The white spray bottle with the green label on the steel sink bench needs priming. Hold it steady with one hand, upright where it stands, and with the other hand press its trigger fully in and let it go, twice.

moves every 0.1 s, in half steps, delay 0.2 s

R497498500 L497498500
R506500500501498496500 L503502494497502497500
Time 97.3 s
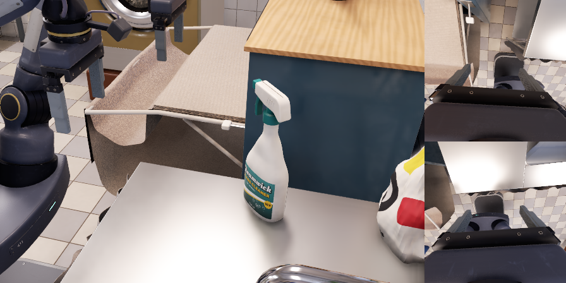C533 R447596421500600500474500403110e377570410 L477605511500600500474500403110e409572541

R518502501501494490496 L511506486494506492500
R534504502502490480500 L522512474491510486500
R547506503504486473497 L533518462485514481500
R554508504505484469500 L536522457484516479500
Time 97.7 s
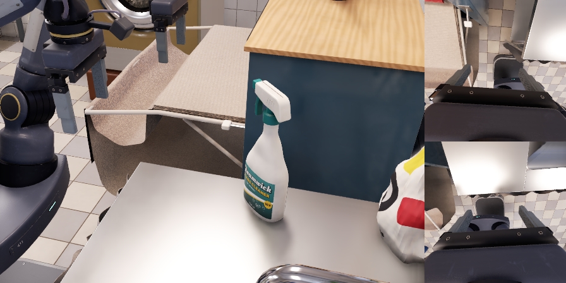C533 R450596421505600501477502403106e377570410 L479606509504600497471498404110e409572541

R558508506505484466497 L538520454482516478500
R560506504505484466500 L538520451481516476500
R560504504505484466500 L538520454482516475500
R560504504505482466500 L538520454482518475500
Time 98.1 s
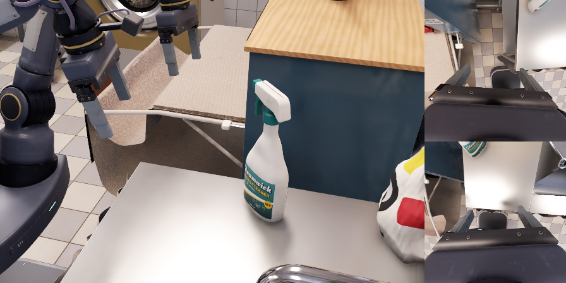C533 R461598422524597505488508401100e374570408 L486610501516598486461493408110e408572542

R555504506505482466495 L537520452481518476500
R557504507505484466500 L537520452481516476500
R558504506505484466497 L537520452482516475500
R558504508505482463500 L537520452482516475500
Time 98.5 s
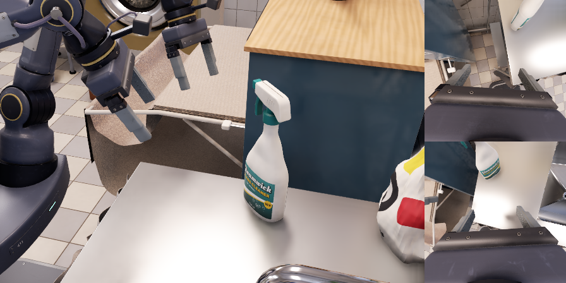C533 R475599423548586514505513401095e372570406 L496616489531590468447489416110e408572543

R558502508505482463497 L537520452481518476500
R555502509505484466500 L536518454481518476500
R555502509506484467497 L536516454482516475500
R554502510505482466500 L534518455482516478500
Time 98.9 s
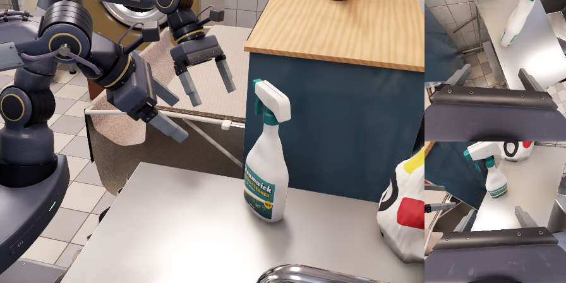C533 R489600425566571524521513403089e372571403 L505620479541578453434489425110e411573544

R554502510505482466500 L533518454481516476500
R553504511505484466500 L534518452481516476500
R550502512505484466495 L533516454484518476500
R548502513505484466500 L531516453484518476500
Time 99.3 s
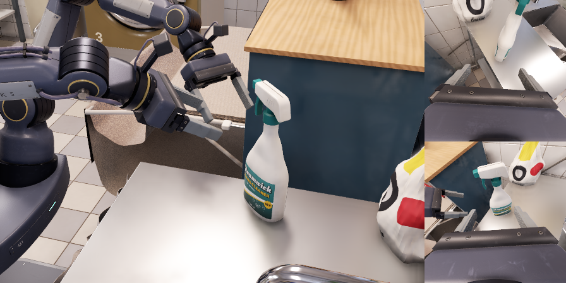C533 R499601427576555535535510407086e376573399 L512624470546565440425491434110e417576544

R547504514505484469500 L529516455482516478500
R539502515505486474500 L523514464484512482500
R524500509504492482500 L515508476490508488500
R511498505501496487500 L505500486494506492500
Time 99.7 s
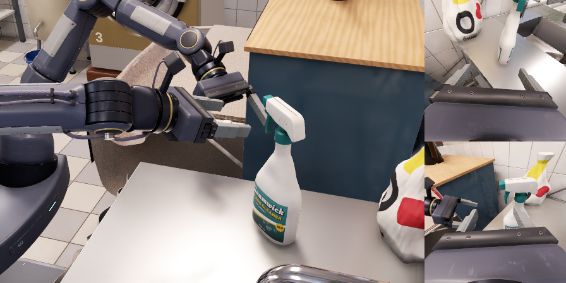C533 R512603430582532547549503413081e385579391 L520629459547547425416498446110e428584547

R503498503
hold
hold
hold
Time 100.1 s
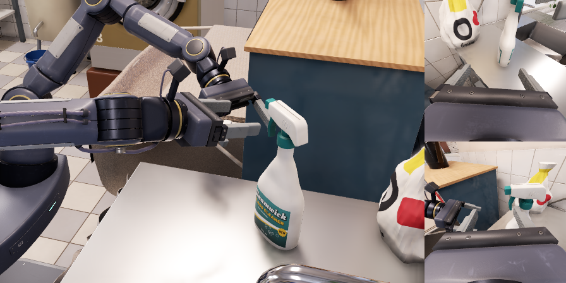C533 R515603431583526549551500414081e388584387 L521629457546542422414500449110e433588549

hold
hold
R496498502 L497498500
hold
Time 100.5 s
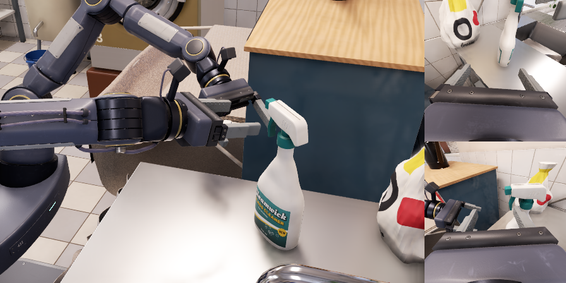C533 R515603431583526549551500414081e389584387 L521629457546542422414500449110e433588549

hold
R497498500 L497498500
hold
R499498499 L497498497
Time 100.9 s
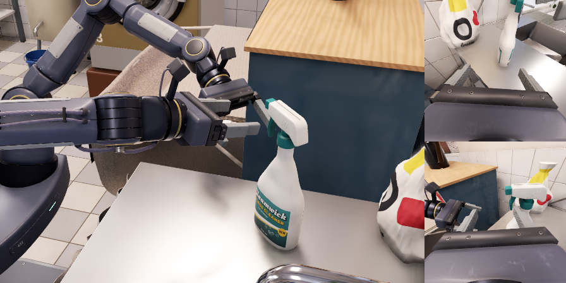C533 R514602431583526549551500414081e388584387 L521629457546542422414500449110e433588549

R500498494 L501502484
R502500486 L506506467
R505502477 L511510447
R508502472 L513512435
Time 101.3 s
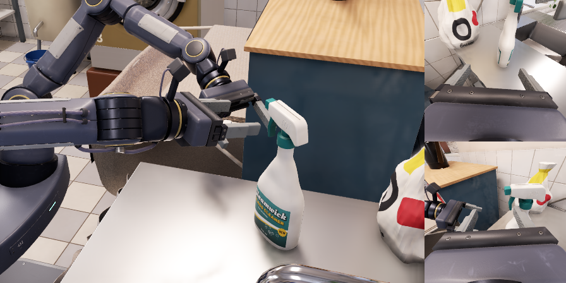C533 R514602431583526549551500414081e388584387 L521629455546542422414500449110e433589548

R509502470 L514514430
R511502471 L515514429
R511502471 L517516427
R511504471 L517516430499500499492
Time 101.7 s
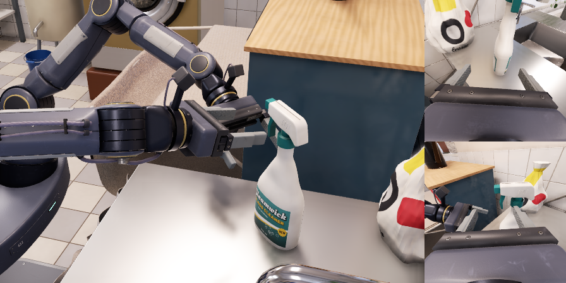C533 R517603424583526549551500414081e390586385 L525633440546543422414500449110e439591539

R512504473 L518516432
R515502476 L520518433500500500480
R516504480 L520520439
R514504486 L519518451499500499468
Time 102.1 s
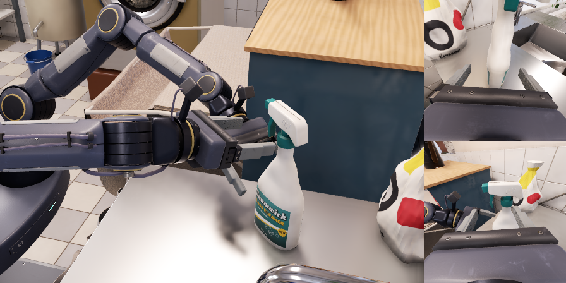C533 R519604419583526549551500414081e392588383 L529636427546542422414500449110e446596526

R511502494500502500500 L515514467
R508500500 L509508481
L503502491
hold
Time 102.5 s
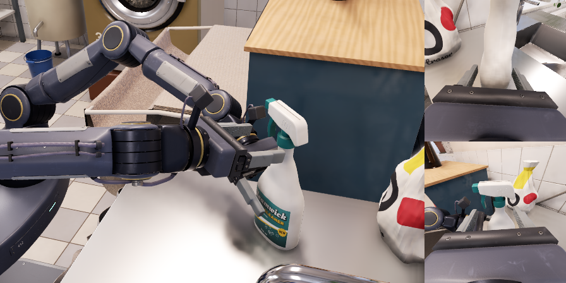C533 R523605415583526549551500414081e395591383 L533641415546542422414500449078e450603515

hold
L499496501500500500460
L499498501500500500460
L499498501500500500460
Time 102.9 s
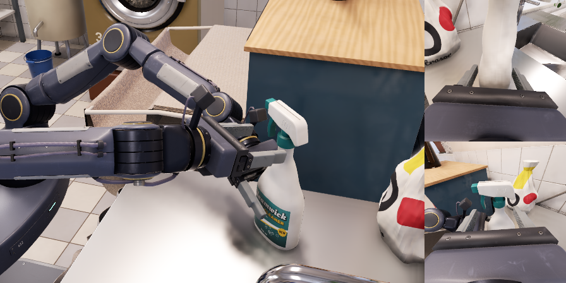C533 R524606415583526549550500414081e396591383 L534641414546542422414500449078e450604513

hold
L497498503500500500460
L497498503500500500460
L496498502500500500490
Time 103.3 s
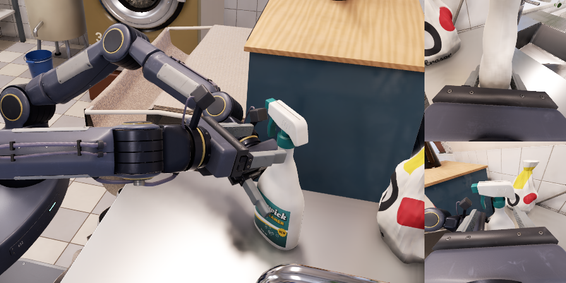C533 R524606415583526549550500414081e396591383 L534641414546542422414500449058e450604513

L496498502500500500490
L496498502500502500490
hold
hold
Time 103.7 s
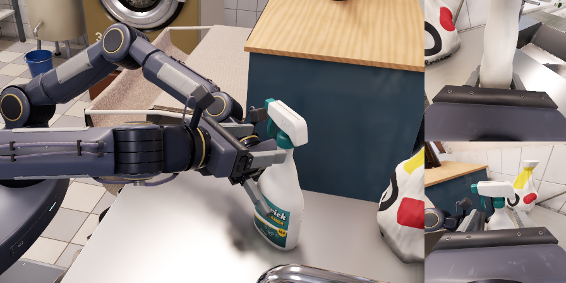C533 R524606415583526549550500414081e396591383 L534641414546542422414500449056e450603513

L499498501
hold
hold
hold
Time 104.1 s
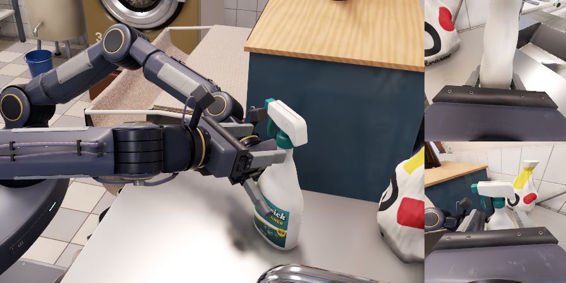C533 R524605415583526549550500414081e396591383 L534641414545542421413500450056e450604513

hold
hold
R500498503
R507502507
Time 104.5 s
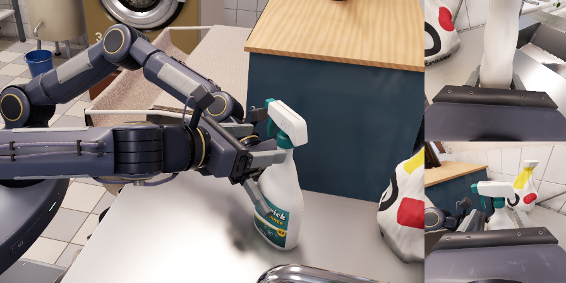C533 R524606415583526549550500414081e396591383 L534641414545542421413500450056e450604513

R516506512
R526508519
R532510525500498500500
R533510523
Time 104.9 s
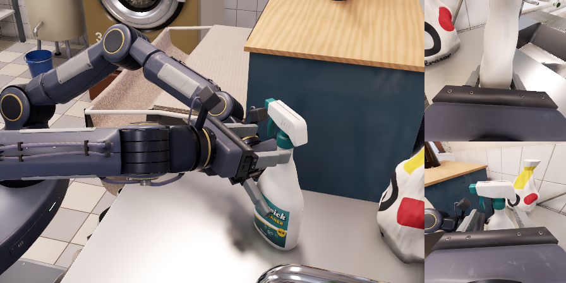C533 R526607417583526549550500414081e398592384 L534641414545542421413500450056e450604513

R530508520
R522504515
R513502510
R503500506
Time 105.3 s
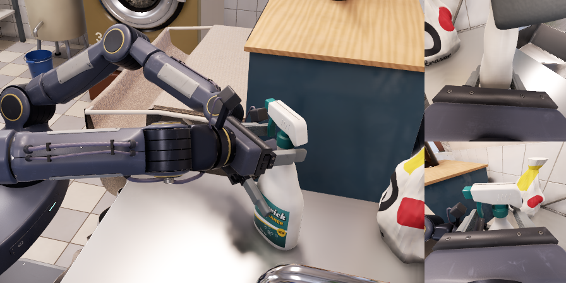C533 R534609421583526550551500414081e406596388 L534641414545542421413500450056e450604513

hold
hold
R497498500500500500460
R499498501500500500460
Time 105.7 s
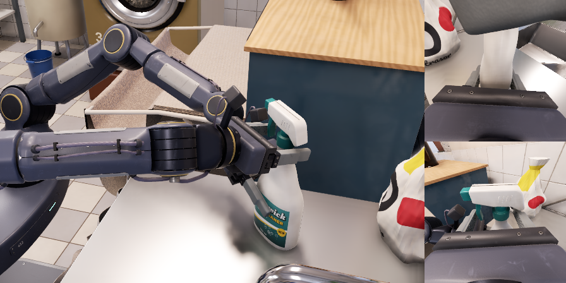C533 R535609422583526550551500414081e408597389 L534641414545542421413500450056e450604513

R499498501500500500460
hold
hold
R499500499500502500471
